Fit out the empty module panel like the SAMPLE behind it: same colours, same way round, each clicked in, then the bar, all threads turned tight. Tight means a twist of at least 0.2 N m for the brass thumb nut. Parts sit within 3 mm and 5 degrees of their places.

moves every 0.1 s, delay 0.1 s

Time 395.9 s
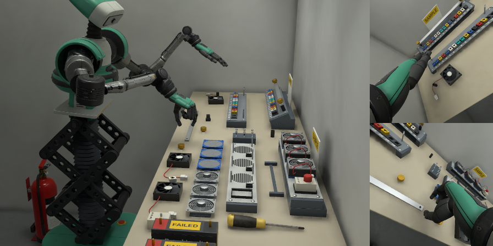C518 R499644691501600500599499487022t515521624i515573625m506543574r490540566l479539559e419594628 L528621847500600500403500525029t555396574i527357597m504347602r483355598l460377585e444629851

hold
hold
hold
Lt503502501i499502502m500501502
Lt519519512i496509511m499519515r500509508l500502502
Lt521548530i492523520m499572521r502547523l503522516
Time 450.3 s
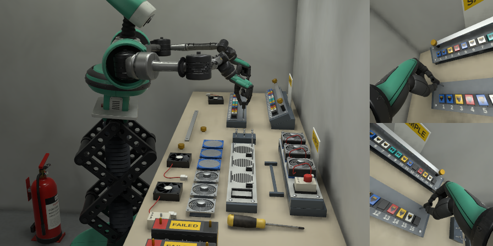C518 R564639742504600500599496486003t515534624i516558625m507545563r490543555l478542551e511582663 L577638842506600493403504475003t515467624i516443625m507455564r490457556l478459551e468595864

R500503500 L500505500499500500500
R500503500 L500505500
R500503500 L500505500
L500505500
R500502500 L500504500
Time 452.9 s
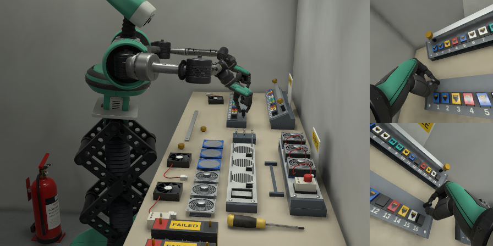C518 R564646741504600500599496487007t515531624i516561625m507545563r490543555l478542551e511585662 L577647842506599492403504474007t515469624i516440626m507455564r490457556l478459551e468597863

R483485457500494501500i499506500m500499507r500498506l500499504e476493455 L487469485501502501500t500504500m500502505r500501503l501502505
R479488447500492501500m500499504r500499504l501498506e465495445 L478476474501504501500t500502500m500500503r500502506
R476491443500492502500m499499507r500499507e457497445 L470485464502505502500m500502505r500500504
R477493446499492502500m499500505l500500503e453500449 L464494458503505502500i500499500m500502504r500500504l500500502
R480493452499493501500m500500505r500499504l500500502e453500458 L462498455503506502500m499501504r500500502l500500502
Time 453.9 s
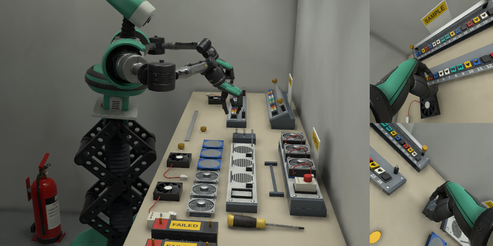C518 R547636702501600501600499506016t515525624i515569625m507543574r490540566l479539559e478582625 L547634807502600499400502491015t515475624i515431626m507457573r490459566l478461559e461593867

L485505482e504499499
L492503491500501501500
hold
hold
hold
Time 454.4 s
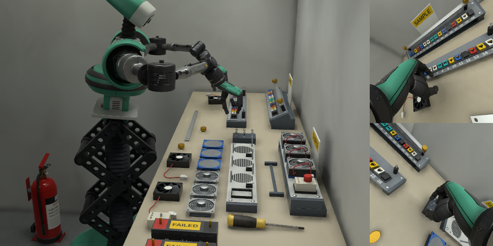C518 R547636702501600500600499506016t515525624i515569625m507543574r490541566l479539560e479583625 L541636801500600500400500494016t515475624i515431626m507456574r490459566l478461559e462593867

B499500499
B492502494
B478506484
B463511474
B452515466
B445517461
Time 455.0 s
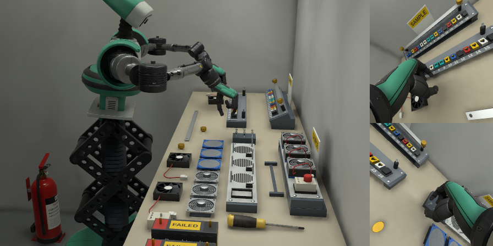C518 R535637697500600501600500500016t515525624i515569625m507543574r490541566l479539560e457583625 L534637797500600500400500499016t515475624i515431626m507456574r490459566l478461559e457593867

B445517460
B451515464
B461512471
B475508481
B490503492
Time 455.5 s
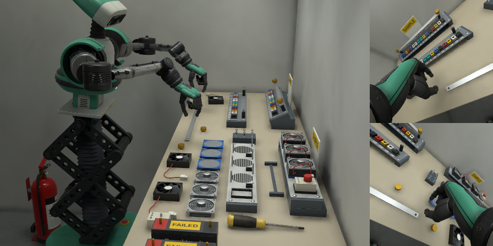C518 R501636691501600500599499488016t515525624i515569625m507543574r490541566l479539560e419583629 L513636790501600500401501512016t515475624i515431626m507456574r490459566l478461559e448593869

hold
hold
hold
hold
hold
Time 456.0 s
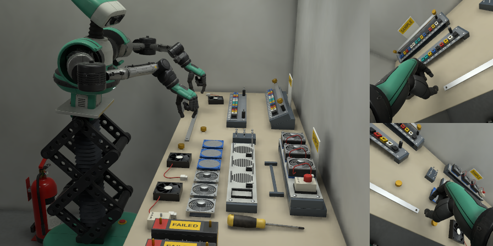C518 R501637691501600500599500487016t515525624i515569625m507543574r490541566l479539560e419583629 L514637789500600500401500512016t515475624i515431626m507456574r490459566l478461559e448593869

hold
hold
hold
hold
R499500500 L499500500
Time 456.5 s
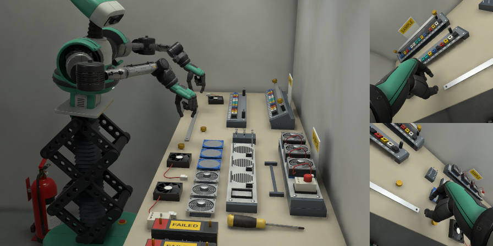C518 R501637691501600500599499487016t515525624i515569625m507543574r490541566l479539560e419583629 L513636790500600500401500512016t515475624i515431626m507456574r490459566l478461559e448593869

R499506500 L499506500
R500514500 L500514500
R501521501 L502521501
R502524501 L502524501
R501523501500499501500 L501523501
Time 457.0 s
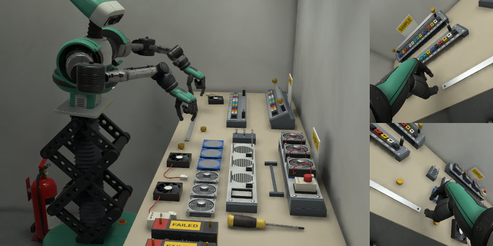C518 R501643691501600500599499487016t515525624i515569625m507543574r490541566l479539560e420585629 L513643790500600500401500512016t515475624i515431626m507456574r490459566l478461559e447596869

R500518500 L500518500
R500509500 L499510500
R500503500
hold
hold
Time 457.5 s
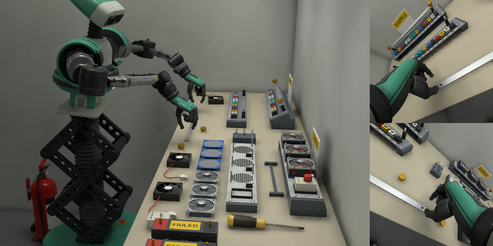C518 R501649691500600500599500488016t515525624i515569625m507543574r490541566l479539560e421586629 L513649790500600500401500512016t515475624i515431626m507456574r490459566l478461559e447597869

R499504500 L500504500
R499510500 L499510500
R499517499 L498517500
R499521499 L498521499
R499521500 L499521499
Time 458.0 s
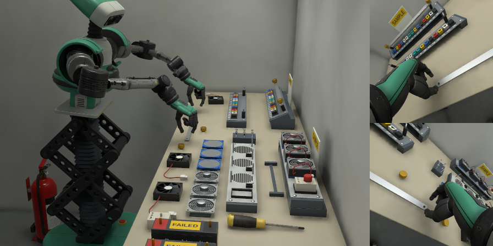C518 R501655691500600500599500488016t515525624i515569625m507543574r490541566l479539560e421588630 L513654790500600500401500512016t515475624i515431626m507456574r490459566l478461559e447598869

R499519500500499500500 L499519499
R500514500 L499513500
R500508500e503498501 L500508500
Re502498501
L500503500500500501500
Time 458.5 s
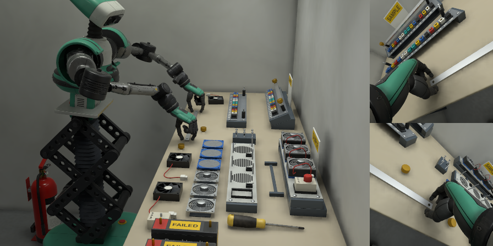C518 R500661691500600500599500489016t515525624i515569625m507543574r490541566l479539560e422589630 L512661790501600500401501512016t515475624i515431626m507456574r490459566l478461559e447601868

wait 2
Rt500502500i500497500 Lt500498500i499503500
Rt500504500i500495500 Lt500496500i500505500
Li500506500
Rt501504500i501494500 Lt500496500i500507500
R499504500t500504500i501493499 Lt500496500i501507499
